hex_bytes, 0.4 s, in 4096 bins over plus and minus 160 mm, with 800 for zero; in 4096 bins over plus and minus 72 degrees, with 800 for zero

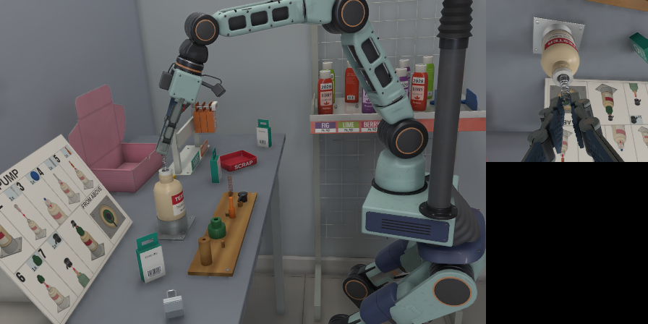R -213 349 1029, -41 91 -10, 25 1 -97, 11. Base. Camera 574, -3 37 93, 100 7 0

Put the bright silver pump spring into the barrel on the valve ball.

89F80495B800800800F1E800800800
